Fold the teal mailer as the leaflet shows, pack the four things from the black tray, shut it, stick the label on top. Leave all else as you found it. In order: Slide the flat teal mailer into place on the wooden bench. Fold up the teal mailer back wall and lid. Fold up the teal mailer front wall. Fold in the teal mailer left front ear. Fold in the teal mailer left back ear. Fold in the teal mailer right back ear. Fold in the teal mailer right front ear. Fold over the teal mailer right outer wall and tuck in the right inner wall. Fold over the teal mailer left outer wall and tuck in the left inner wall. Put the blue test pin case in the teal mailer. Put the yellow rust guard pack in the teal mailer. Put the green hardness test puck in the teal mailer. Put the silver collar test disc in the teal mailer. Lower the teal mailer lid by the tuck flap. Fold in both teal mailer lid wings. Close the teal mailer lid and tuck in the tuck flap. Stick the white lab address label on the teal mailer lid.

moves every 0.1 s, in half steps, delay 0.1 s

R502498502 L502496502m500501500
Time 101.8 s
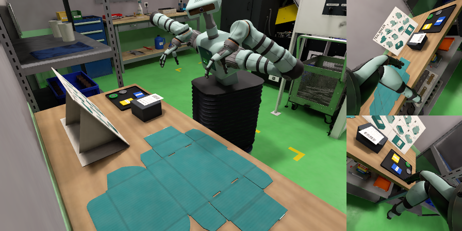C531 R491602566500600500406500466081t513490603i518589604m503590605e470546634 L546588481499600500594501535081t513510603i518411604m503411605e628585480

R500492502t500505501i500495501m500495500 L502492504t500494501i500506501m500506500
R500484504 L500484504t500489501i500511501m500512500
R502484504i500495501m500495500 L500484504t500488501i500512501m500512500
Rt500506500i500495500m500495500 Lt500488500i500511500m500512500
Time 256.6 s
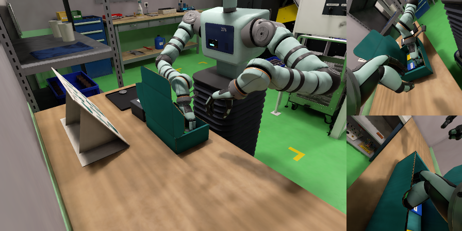C531 R511636442487599495534500406044t512510605i518567606m503566605e484590535 L536599413492600505585509448030t512482604i518440605m503440605e624575421

Rt500499500i500502500m500502500
Rt500499500i500502500m500502500
Rt500498500i500503500m500503500
Rt500492500i500508500m500508500
Rt500488500i500512500m500513500
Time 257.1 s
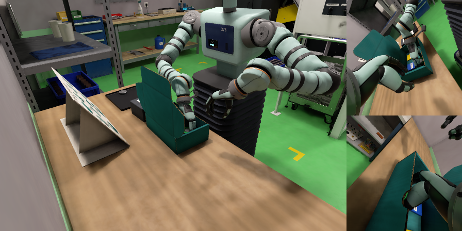C531 R511636442487599495534500406049t512508605i518570606m503569606e484590535 L536599413492600505585509448030t512482604i518440605m503440605e624575421

Rt500488500i500512500m500513500
hold
hold
hold
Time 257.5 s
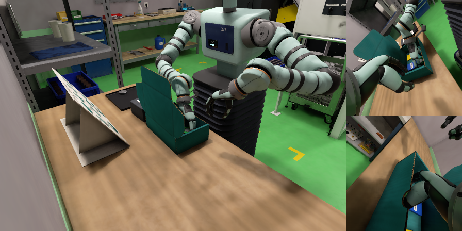C531 R511636442487599495534500406076t512495605i518584606m503583606e484590535 L536599413492600505585509448030t512482604i518440605m503440605e624575421

R500492502
R500484502
R494456503
R484416501
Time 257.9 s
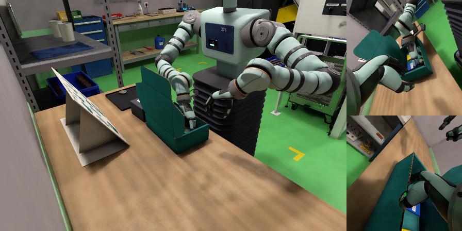C531 R511634442487599495534500406078t512494605i518584606m503584606e483589535 L536599413492600505585509448030t512482604i518440605m503440605e624575421

R473400511500502500500
R460408526500504500500
R444434549500508500500
R431468579500514500500
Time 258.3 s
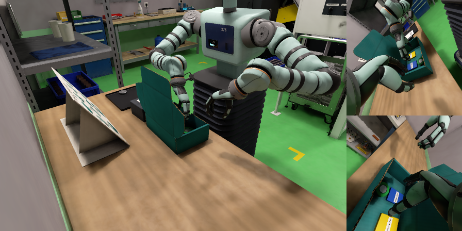C531 R504615445487599495531500405078t512494605i518584606m503584606e476581536 L536599413492600505585509448030t512482604i518440605m503440605e624575421

R425490597500518500500
R423496606502520500500
R423498606502520498500
R423500606502520500500e470502609
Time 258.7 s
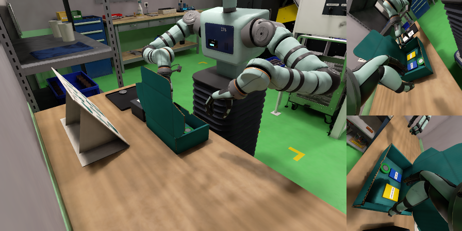C531 R487612466486599496518499402078t512494605i518584606m503584606e463582555 L536599413492600505585509448030t512482604i518440605m503440605e624575421

R421500606502522500500e478498611
R421502604502522500500
R419502602502524500500
R417502602502526500500
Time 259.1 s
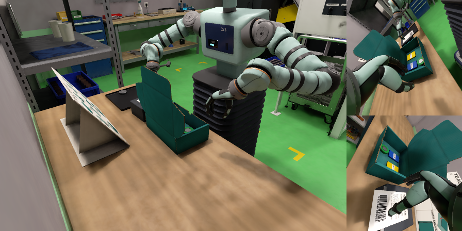C531 R470613489486599499502499400078t512494605i518584606m503584606e458581580 L536599413492600505585509448030t512482604i518440605m503440605e624575421

R415504602502526500500
R415504600502526500500
R417502598502528500500
R417502598502528500500
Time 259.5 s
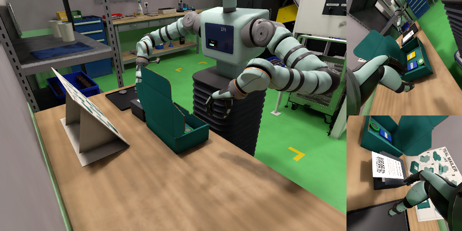C531 R451613511487599502482499402078t512494605i518584606m503584606e459574604 L536599413492600505585509448030t512482604i518440605m503440605e624575421

R419502598500526500500e525466574
R419502598500526500500
R421508596502526502500
R426516589502528502500
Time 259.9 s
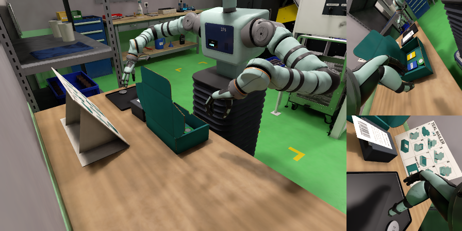C531 R432614532488599505462500407078t512494605i518584606m503584606e464566621 L536599413492600505585509448030t512482604i518440605m503440605e624575421

R435532578500528502500
R442548570500526500500
R458544550500520500500
R482522524500510502500
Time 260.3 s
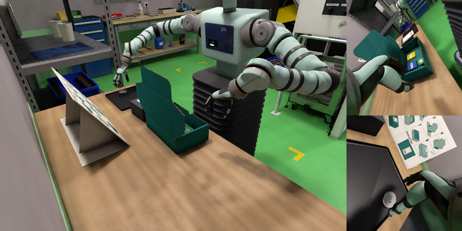C531 R418623549489599507444500417078t512494605i518584606m503584606e468563629 L536599413492600505585509448030t512482604i518440605m503440605e624575421

hold
hold
hold
hold
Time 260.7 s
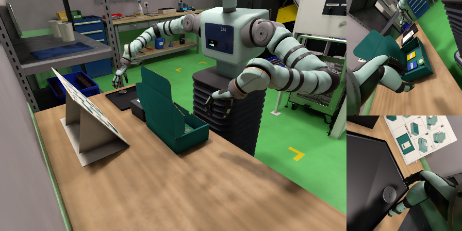C531 R417625551489599508442500418078t512494605i518584606m503584606e469564629 L536599413492600505585509448030t512482604i518440605m503440605e624575421

hold
R504498498
hold
hold
R502496500
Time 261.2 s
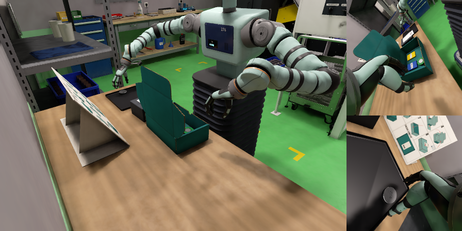C531 R417625550488599508442500418078t512494605i518584606m503584606e469564629 L536599413492600505585509448030t512482604i518440605m503440605e624575421

hold
R500500500t500502500i500498500m500498500
R500512502t500504500i500496500m500496500
R502526502t500504500
R502532500t500504500i500497500m500496500
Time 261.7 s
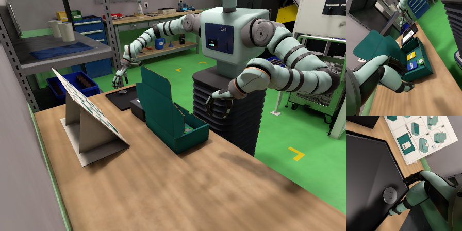C531 R417626550488599508442500418073t513496605i518582606m503582606e469565629 L536599413492600505585509448030t512482604i518440605m503440605e624575421

R500532500t500504500i500497500m500496500
R500530502t500504500i500497500m500496500
R502528502t500503500i500497500m500495500
R502518502t500503500i500497500m500495500
